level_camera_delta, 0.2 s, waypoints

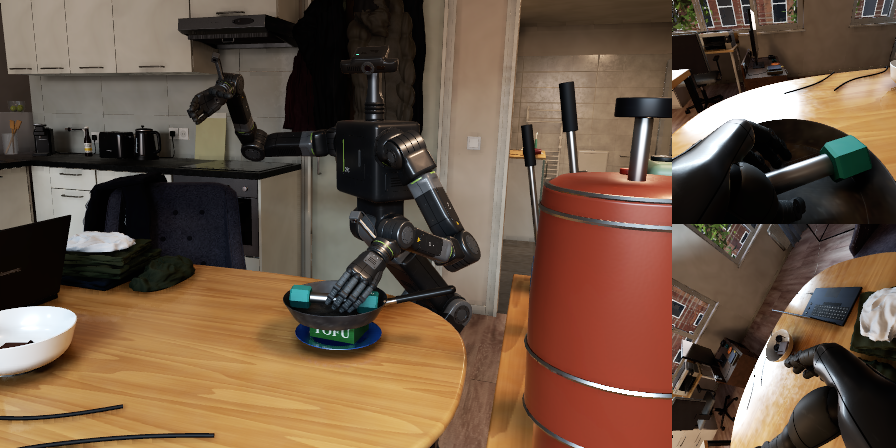R -373 -7 1677, 38 20 -90, -88 38 -28, 96, tips 15 -12 123, 21 106 124, 4 106 125, -13 107 122, -28 104 102. L 3 427 1193, -59 80 -3, 18 17 97, 43, tips 15 -18 125, 22 -77 126, 4 -76 126, -13 -71 122, -27 -76 109. Camera 1306, 0 21 98, 100 -1 0

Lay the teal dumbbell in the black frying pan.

R500500500 L500500500500500500501t500501500i499500500m500499500r500494500l500497500
